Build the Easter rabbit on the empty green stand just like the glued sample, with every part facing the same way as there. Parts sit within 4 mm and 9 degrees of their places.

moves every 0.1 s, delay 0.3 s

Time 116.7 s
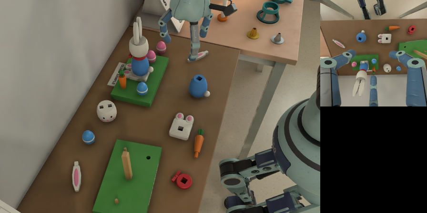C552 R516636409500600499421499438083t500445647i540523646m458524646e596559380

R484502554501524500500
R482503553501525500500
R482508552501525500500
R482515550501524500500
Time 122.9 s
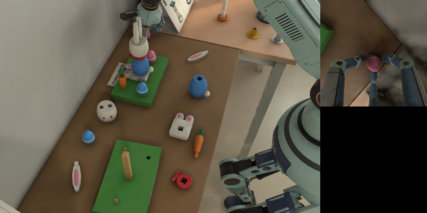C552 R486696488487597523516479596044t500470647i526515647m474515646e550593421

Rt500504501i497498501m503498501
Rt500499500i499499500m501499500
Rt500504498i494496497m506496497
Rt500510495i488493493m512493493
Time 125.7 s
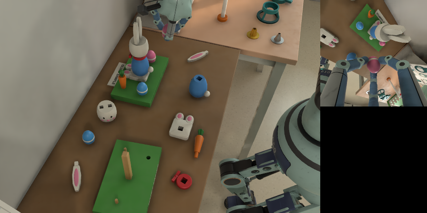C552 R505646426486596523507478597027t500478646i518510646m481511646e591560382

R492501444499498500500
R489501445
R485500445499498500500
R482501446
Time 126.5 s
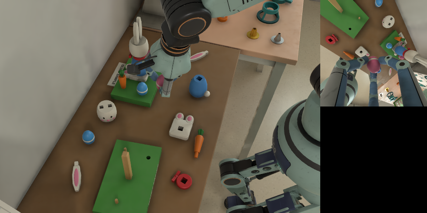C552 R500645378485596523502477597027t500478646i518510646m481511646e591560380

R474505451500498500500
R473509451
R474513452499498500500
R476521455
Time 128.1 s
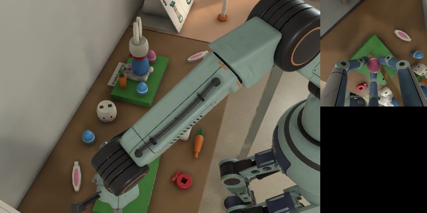C552 R473683326485596522494477597027t500478646i518511646m481511646e550586353

R499500500499500499500
R497502499497502497500
R496503500497503495500
R496503500497503495500
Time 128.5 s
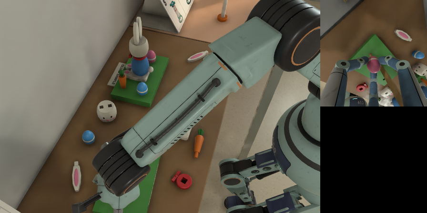C552 R473683326485597521494478597027t500478646i518511646m481511646e550586354

R497504500497502496500i487491493m514491492
R498504500
R499504500
R500505500
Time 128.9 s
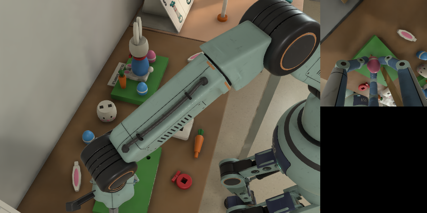C552 R472684326492598517496482598027t500478646i518510646m481511646e547589354

R500505500
R500505500
R500505500
R500505500
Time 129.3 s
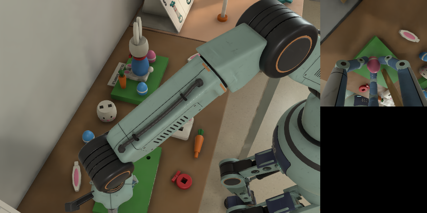C552 R471686326493598516496483599027t500478646i518510646m481511646e546590354

R500504500500501500500
R500504500
R500504500
hold
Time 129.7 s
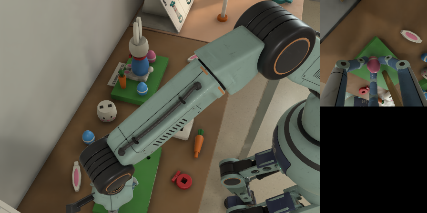C552 R471689326493598516496483599027t500478646i518510646m481511646e545591353

hold
hold
R500499500t500507497i493496497m507495497
R500498500t500499500i499500500m501500500
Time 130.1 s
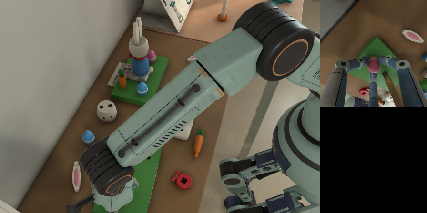C552 R471690326493598516497483599027t500478646i518510645m481510646e545591353

R500498500t500498500i502501500m498501500
R501498500t500496500i504502500m497502500
R501493499t500490500i510505500m491505500
R501485498t500481500i518510500m483510500
R501470496499504500500
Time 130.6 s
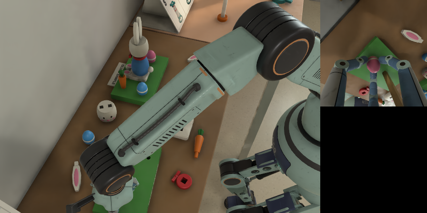C552 R471689326493598516497483599031t500475646i520511646m479511646e545591353

R502456494498509501500i509506500m491506500
R503448494498514502500
R504445495497517501500
R507446499497517501500
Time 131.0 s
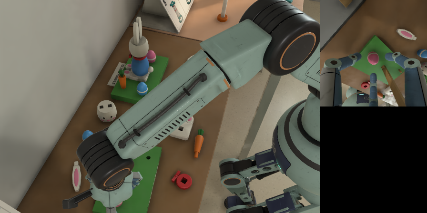C552 R472679324493599516501484599067t500458647i536520646m464520646e547589354

R510448505497517501500
R518462519497517501500
R525478534497518501500
R528498542497518500500
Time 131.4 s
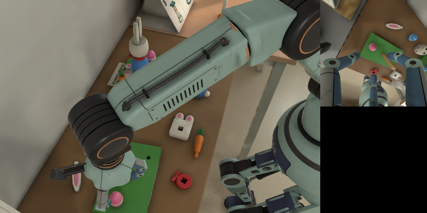C552 R475656323494599513525489596071t500456646i537522646m463522646e553582356

R527513544497518500500
R526522544497518500500
R525525543497517500500
R524527542497517500500
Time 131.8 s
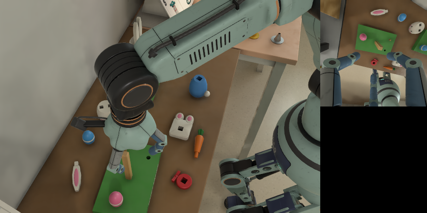C552 R485650338495599509550495586071t500456646i537522646m463522646e564572366

R524528543498517500500
R524529542498517500500
R524530542498518499500
R523529541498518499500
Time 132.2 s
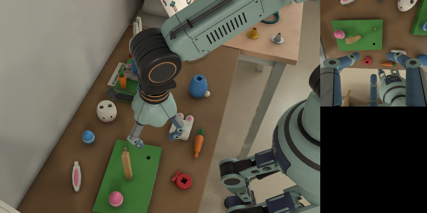C552 R496661356497600505571499570071t500456646i537522646m463522646e574565375

R523529541498518499500
R523530542498517500500
R523529540498517500500
R521527536498516499500
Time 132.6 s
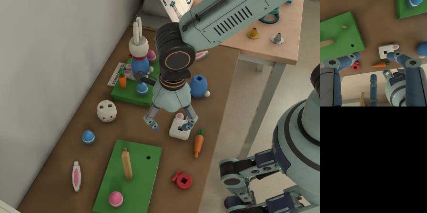C552 R506674374498600502587501549071t500456646i537522646m463522646e579563379

R517522531499512499500
R512516522500508499500
R508510514500505499500
R504505506
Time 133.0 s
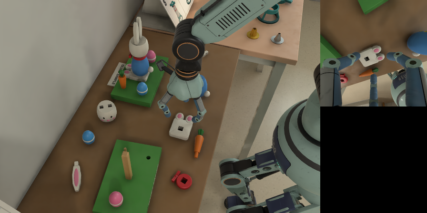C552 R516686391499600498596501526071t500456646i537522646m463522646e579563382

R501501502
hold
hold
R499506499500500501500
